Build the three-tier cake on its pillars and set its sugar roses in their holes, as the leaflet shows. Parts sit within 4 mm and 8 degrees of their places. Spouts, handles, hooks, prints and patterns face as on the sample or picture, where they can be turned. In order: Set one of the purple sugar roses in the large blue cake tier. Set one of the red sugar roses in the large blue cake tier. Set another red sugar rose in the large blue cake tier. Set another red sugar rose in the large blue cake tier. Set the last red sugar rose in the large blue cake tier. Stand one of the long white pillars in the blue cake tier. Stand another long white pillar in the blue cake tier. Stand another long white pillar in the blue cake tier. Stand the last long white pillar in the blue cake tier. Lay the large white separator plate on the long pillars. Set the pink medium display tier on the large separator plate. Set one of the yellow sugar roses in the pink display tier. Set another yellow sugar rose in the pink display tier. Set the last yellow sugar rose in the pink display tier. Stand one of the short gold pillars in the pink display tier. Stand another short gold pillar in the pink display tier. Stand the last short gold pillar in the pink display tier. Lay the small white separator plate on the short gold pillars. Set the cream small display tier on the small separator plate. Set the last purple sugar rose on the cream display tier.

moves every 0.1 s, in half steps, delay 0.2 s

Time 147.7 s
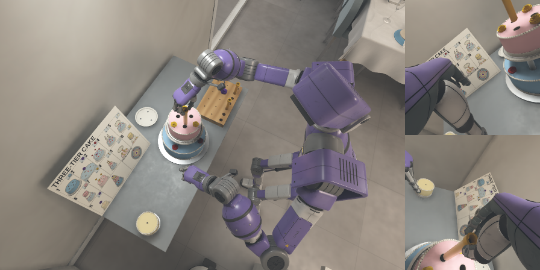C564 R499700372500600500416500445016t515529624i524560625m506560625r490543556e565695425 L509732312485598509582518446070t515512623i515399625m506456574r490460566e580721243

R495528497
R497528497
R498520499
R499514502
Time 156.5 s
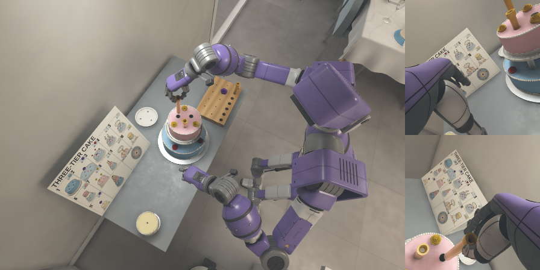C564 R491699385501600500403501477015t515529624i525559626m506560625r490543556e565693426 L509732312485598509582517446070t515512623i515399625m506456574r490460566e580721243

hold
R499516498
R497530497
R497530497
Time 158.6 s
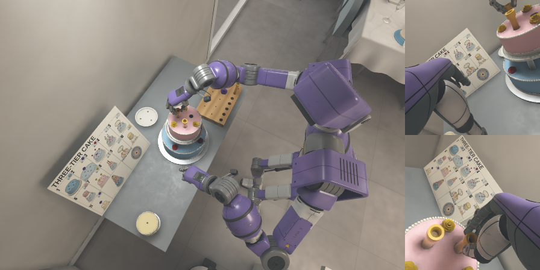C564 R491723385499600500403499477014t514530624i525558625m505559625r490543556e571707428 L509732312485598509582518446070t515512623i515399625m506456574r490460566e580721243

hold
Rt504526491i497487495m500489496
R499508502t501509498i499495499m500496499
R499504502t500499500i500501500m500501500
Rt500499500i500501500
R502500501t500499499i500502499m500502499
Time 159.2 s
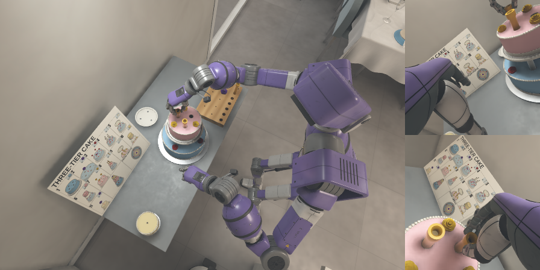C564 R491723385500600500403500477016t515529624i525560626m505560625r490543556e571707428 L509732312485598509582518446070t515512623i515399625m506456574r490460566e580721243

R502480501t500498500i500502500m500502500
R503456503t500495500i500507500m500506500r500499501
R521440520t500491500i499513500m500512500r500499505
R543438539500502500500t501487500i499516500m501516500r500498506e514476541
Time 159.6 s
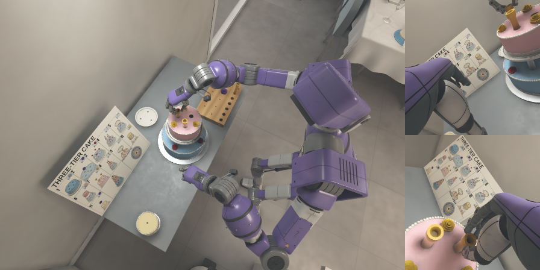C564 R491719385500600500403500477022t514526624i525563625m505563625r490542556e570705428 L509732312485598509582518446070t515512623i515399625m506456574r490460566e580721243

R561448558500504500500t501484500i499517500m501517500r500498506e532484558
R573464567500504500500i499513500m501513500r500499505
R580478573501504498500
R580490573499504498500i500503500r500500502
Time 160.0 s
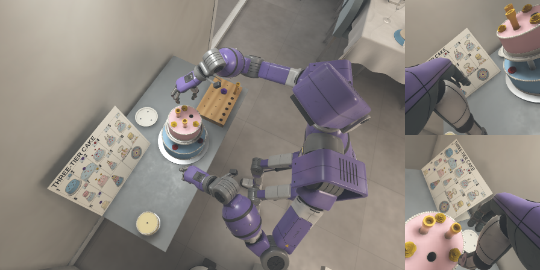C564 R501709395499600500402499479055t515511624i524581625m506581625r490540563e574701436 L509732312485598510582518446070t515512623i515399625m506456574r490460566e580721243

R581498576499504498500r500500501
R581504576501504498500
R581510576501504498500
R580518573501504498500
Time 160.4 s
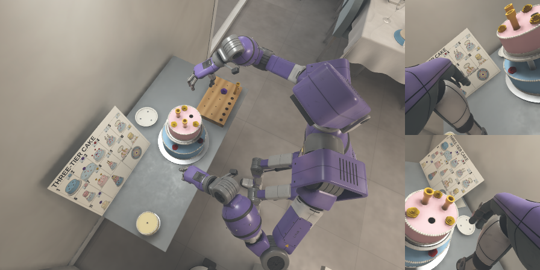C564 R521707413499600500402499482064t515507624i524586625m506586625r490540566e594703453 L509732312485598510582518446070t515512623i515399625m506456574r490460566e580721243

R580524573499506498500
R574526570499506498500
R563526558500504500500
R550524545500502500500e597458524
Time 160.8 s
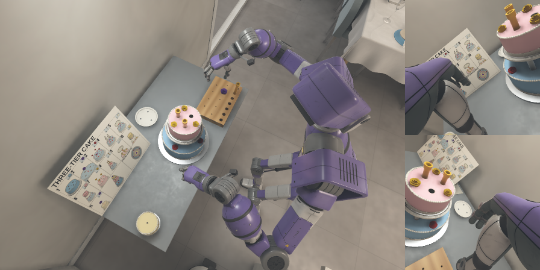C564 R536710426500600500401500486064t515507624i524586625m506586625r490540566e612702461 L509732312485598510582518446070t515512623i515399625m506456574r490460566e580721243

R545524541501502498500
R543524541501502498500e574482503
R545530541500504500500e559542483
R548536544e550572470
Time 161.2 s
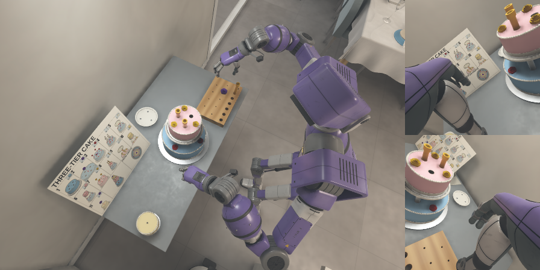C564 R547715437500600500401500487064t515507624i524586625m506586625r490540566e634694467 L509732312485598510582518446070t515512623i515399625m506456574r490460566e580721243

R553544549501504498500e554578461
R562554556501504498500e559578450
R565566559501506498500
R564576556501506498500
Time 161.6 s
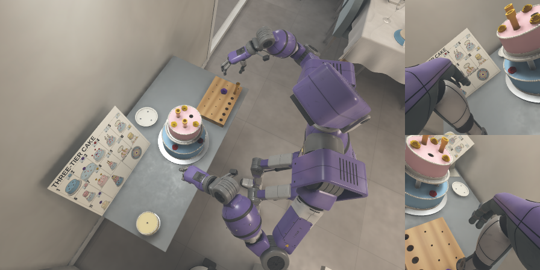C564 R560725448499600500401499490064t515507624i524586625m506586625r490540566e650710458 L509732312485598510582518446070t515512623i515399625m506456574r490460566e580721243

R555584550
R542592538501504498500
R527584524
R512568509
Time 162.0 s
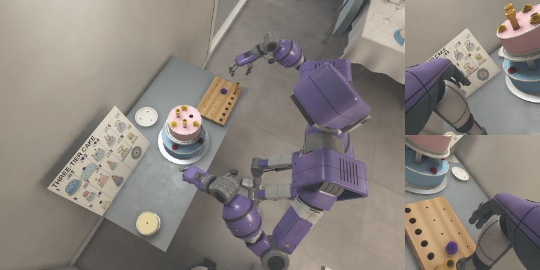C564 R571743459499600500400499493064t515507624i524586625m506586625r490540566e662721446 L509732312485598510582518446070t515512623i515399625m506456574r490460566e580721243

R503544503
hold
R500504500
hold
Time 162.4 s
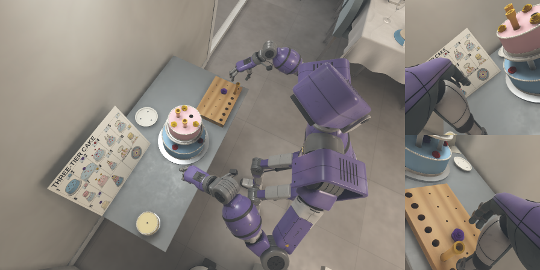C564 R573753460500600500400500494064t515507624i524586625m506586625r490540566e664724442 L509732312485598509582518446070t515512623i515399625m506456574r490460566e580721243

hold
R499516498t500507500i500495500m500495500
R499532498t500513500i500489500m500489500
R500542500t500513500i500488500m500488500
R500542500t500511500i500488500m500488500
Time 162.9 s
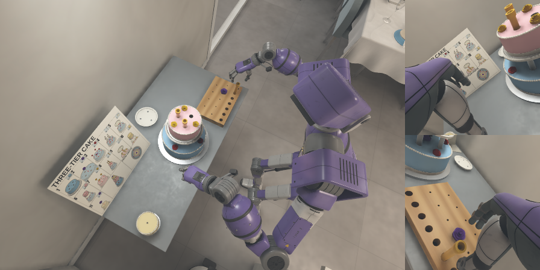C564 R573755460500600500400500494058t515510624i524584625m506583625r490540566e664725441 L509732312485598509582518446070t515512623i515399625m506456574r490460566e580721243

R500534500t500509500i500488500m500488500
R500524500t500509500i500487500m500488500
Rt500509500i500488500m500488500
Rt500509500i500494500m500495500
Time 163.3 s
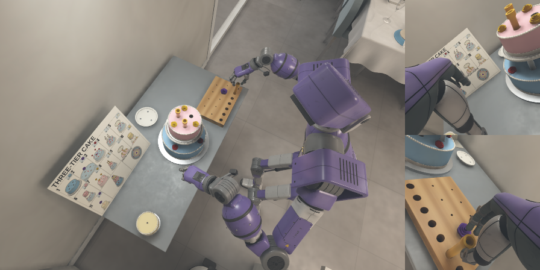C564 R573763460500600500400500494025t515526624i524566626m506565625r490540566e665727438 L509732312485598509582518446070t515512623i515399625m506456574r490460566e580721243

R500500500t500499500i499498500m500499500
R500498500t500507498i499496498m500497498r500500499
R500482500t501514495i498492497m499493496r500500497
R500462500t502520494i498491497m499491496
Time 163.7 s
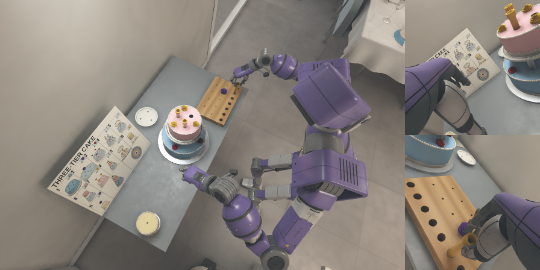C564 R573764460500600500400500494019t515527625i524561626m506562626r490540566e665727438 L509732312485598509582518446070t515512623i515399625m506456574r490460566e580721243

R497444497i498491497r500500497
R487436494t501519494i499489496m500490496r500500497
R465430484500496500500
R446426471500494500500r500500497e445478550
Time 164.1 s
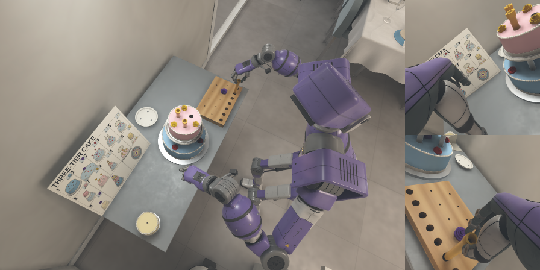C564 R572753459500600500400500494015t516530624i524560625m506560625r490540562e664724442 L509732312485598509582518446070t515512623i515399625m506456574r490460566e580721243

R434428462500492500500e432470554
R429434456500490500500i497490497r500501497e425462555
R428436452500490500500e422454552
R428436445500490500500e417450546
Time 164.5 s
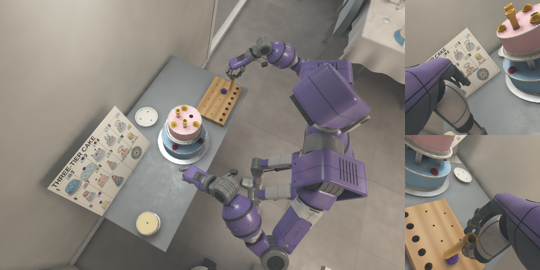C564 R558737451500600500401500488015t515530624i525559625m506560625r490540558e650717454 L509732312485598509582518446070t515512623i515399625m506456574r490460566e580721243

R430440444499490502500r500501499e415458533
R431442442498490501500e406474518
R432442436498490501500e394490501
R431442432498490501500r500501499
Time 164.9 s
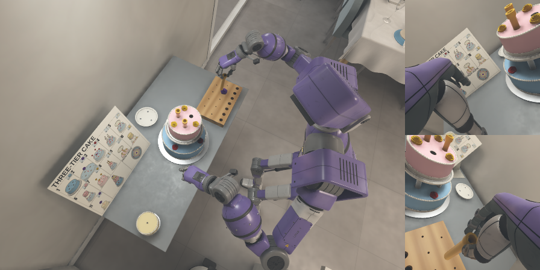C564 R543724440501600501402501481015t515530624i524560626m506560625r490542557e631708462 L509732312485598509582517446070t515512623i515399625m506456574r490460566e580721243

R434444430499490502500
R434444429499490502500
R439446426499490502500
R440446422499488502500
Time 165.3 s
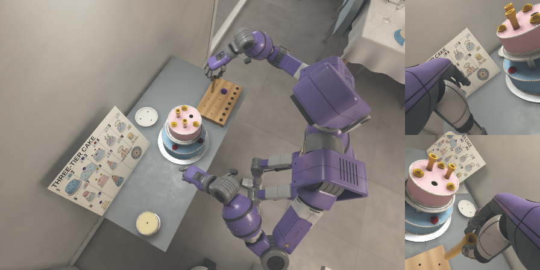C564 R529712425501600500403501474015t515530624i524560626m506560625r490543556e606707457 L509732312485598509582517446070t515512623i515399625m506456574r490460566e580721243

R443450418499490502500
R446452417500490500500
R450456416500490500500
R453460413499492502500
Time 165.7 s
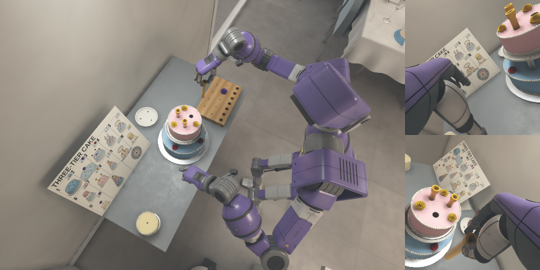C564 R517702408501600500406501466015t515530624i524560626m506560625r490543556e585702447 L509732312485598509582517446070t515512623i515399625m506456574r490460566e580721243

R459474412499492502500
R466490418499494502500
R479512447499496502500
R490526475
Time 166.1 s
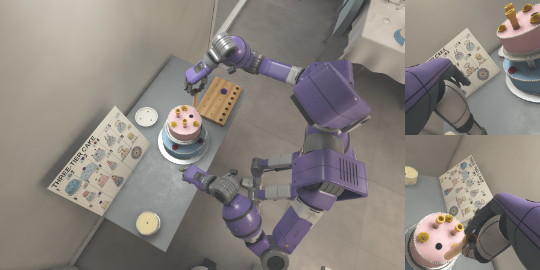C564 R508696389501600500408501461015t515530624i524560626m506560625r490543556e571697435 L509732312485598509582517446070t515512623i515399625m506456574r490460566e580721243

R498522493
hold
hold
Rm500491497
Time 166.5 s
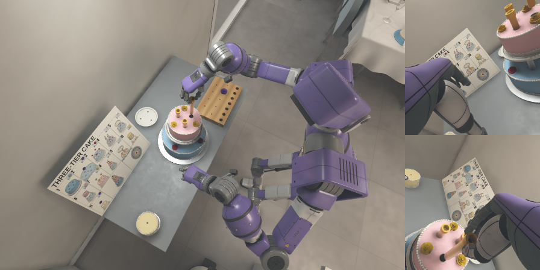C564 R506700386500600500408500460015t515530624i524560626m506560625r490543556e571699433 L509732313485598509582517446070t515512623i515399625m506456574r490460566e580721243

R499502502
R500516500
R501528498
R501528496
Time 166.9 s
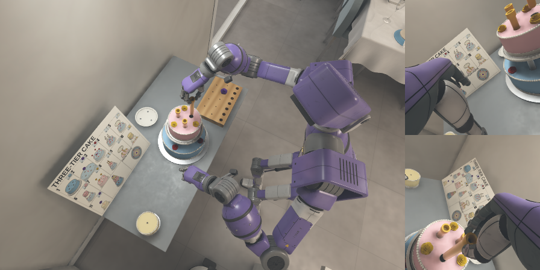C564 R506701386500600500408500460015t515530624i524560626m507560626r490543556e572700433 L509732312485598509582518446070t515512623i515399625m506456574r490460566e580721243

R499520498
R500514500
R500512500
R500508500
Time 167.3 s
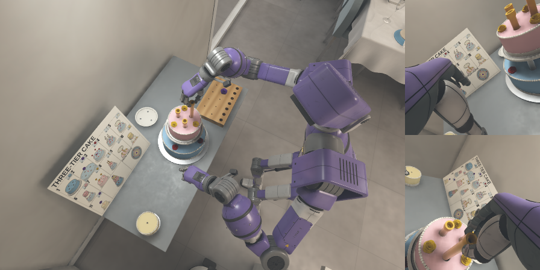C564 R506706385500600500408500460015t515530624i524560626m507560626r490543556e573703434 L509732312485598509582517446070t515512623i515399625m506456574r490460566e580721243

hold
hold
R499514502t502528489i498485494m499486493
R501526504t503533486i497483493m499484492
R501542504
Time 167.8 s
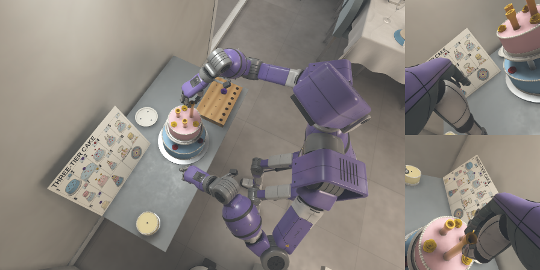C564 R506706385500600500408500460015t515530624i524560626m507560625r490543556e573703434 L509732312485598509582518446070t515512623i515399625m506456574r490460566e580721243

R501556502t503533485
R502566501
R502568501
R502560501
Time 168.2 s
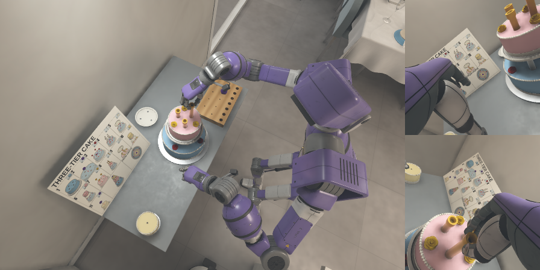C564 R506714386499600500408499460014t515530624i524559625m507560625r490543556e577708435 L509732312485598509582518446070t515512623i515399625m506456574r490460566e580721243

R502548501
R502532501
hold
hold
